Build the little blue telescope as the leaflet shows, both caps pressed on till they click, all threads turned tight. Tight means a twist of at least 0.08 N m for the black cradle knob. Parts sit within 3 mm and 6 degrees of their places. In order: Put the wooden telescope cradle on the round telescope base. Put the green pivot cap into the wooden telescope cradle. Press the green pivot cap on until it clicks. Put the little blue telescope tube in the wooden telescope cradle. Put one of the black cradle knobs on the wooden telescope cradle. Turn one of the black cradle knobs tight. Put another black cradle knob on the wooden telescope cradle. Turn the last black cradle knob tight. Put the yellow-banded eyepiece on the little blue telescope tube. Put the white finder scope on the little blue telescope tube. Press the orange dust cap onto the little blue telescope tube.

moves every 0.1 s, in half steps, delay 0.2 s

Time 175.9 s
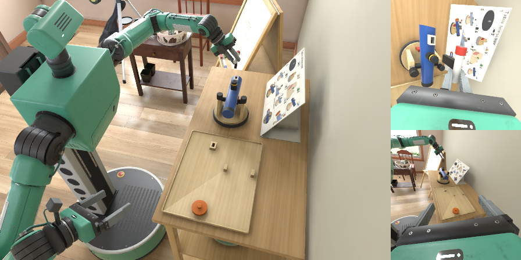C549 R439677341561530573578464449110e344730306 L539704532563576484574435482017e435685598

L501560512500498498500
L496544500
L496526500
L498514500
L498506500
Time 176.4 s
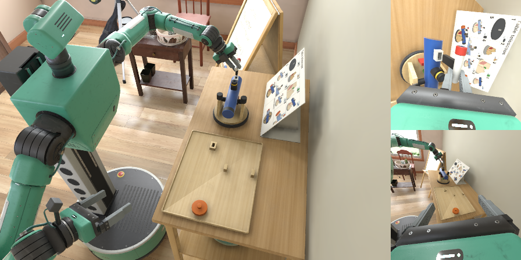C549 R439677341561530573578464449110e344730306 L541720538564575484573434483017e430682600

hold
hold
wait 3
L498496498
hold
hold
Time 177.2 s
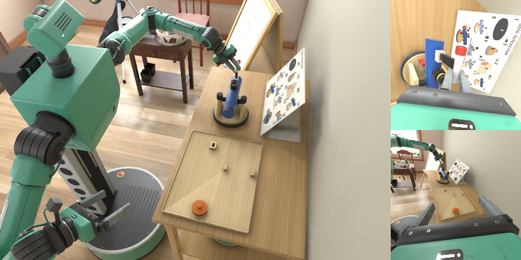C549 R439677341561530573578464449110e344730306 L541722538564575484573434483017e430682600

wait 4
L496502498
L496506498
L498506498
L498506500
hold
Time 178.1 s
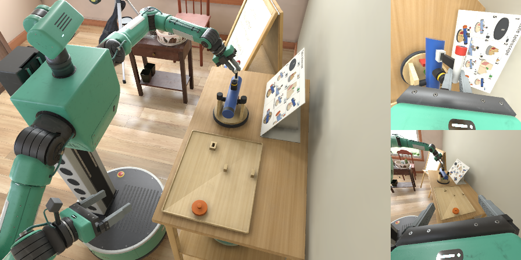C549 R439677341561530573578464449110e344730306 L541723538564575484573434482017e430682600

L498502500
L498502500
L496504500
L496504500
L498504500
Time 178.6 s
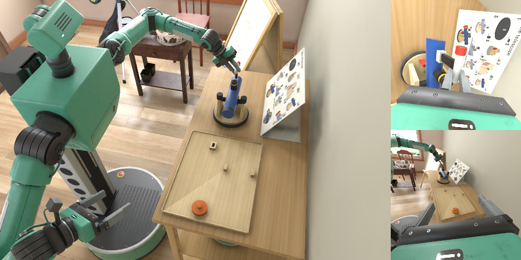C549 R439677341561530573578464449110e344730306 L541724538564575484573434483017e430683600

L498506500
L498506500
hold
hold
hold
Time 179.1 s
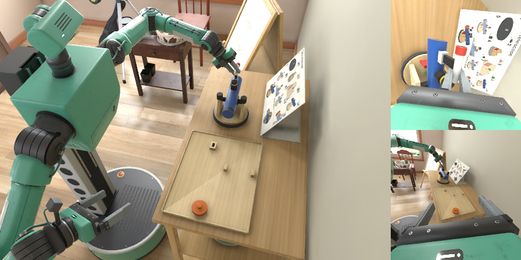C549 R439677341561530573578464449110e344730306 L541726538564575484573434483017e430683600

L498504500
L498510500
L498512500
L498510500
hold
hold
